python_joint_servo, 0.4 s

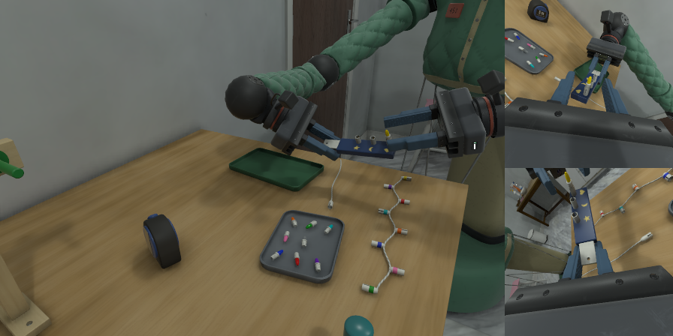R joints 63 -8 -57 52 108 -103 124, 752 324 865, -75 45 -49, 66 60 -46, 22. L joints 12 87 -31 124 33 -3 68, 695 414 923, 79 -55 -27, -43 -81 39, 48. Torso joints 598. Camera 1061 847 1132, -22 -86 -46, -96 27 -6
right.servo_j([1.103, -0.146, -0.998, 0.911, 1.881, -1.792, 2.166])
right.gripper.move(0.022)
left.servo_j([0.217, 1.519, -0.533, 2.164, 0.571, -0.051, 1.192])
left.gripper.move(0.048)
torso.move(0.598)

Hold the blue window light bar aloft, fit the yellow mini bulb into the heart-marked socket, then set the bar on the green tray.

right.gripper.move(0.000)
left.servo_j([0.189, 1.514, -0.502, 2.167, 0.550, -0.061, 1.207])
left.gripper.move(0.068)
